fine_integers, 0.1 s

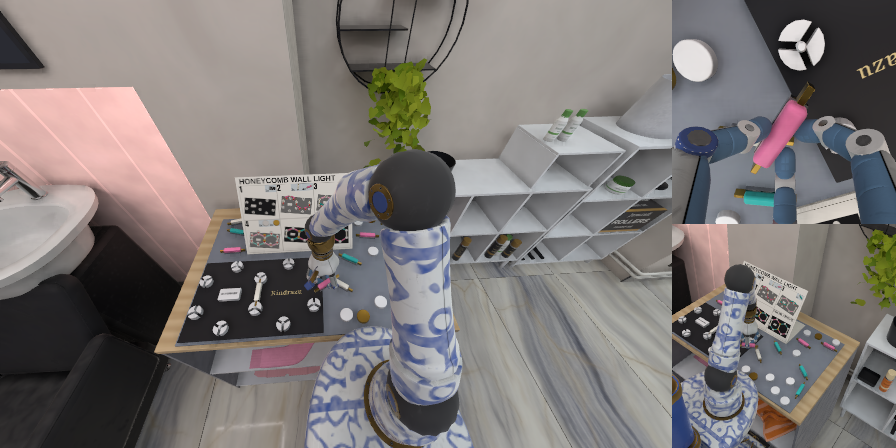R 386 153 80, -3 -3 -100, 84 54 -4, 21, tips 0 -20 146, 15 10 145, -15 10 145. Base. Head -4 47. Camera 20 145 748, 68 -5 -73, -7 -100 0
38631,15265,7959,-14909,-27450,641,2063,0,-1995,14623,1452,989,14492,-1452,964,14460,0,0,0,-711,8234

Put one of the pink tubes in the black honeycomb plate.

35201,19331,8037,-15223,-27179,694,610,0,-1413,14405,1135,624,14310,-1233,591,14295,-9,2,1,-733,8228
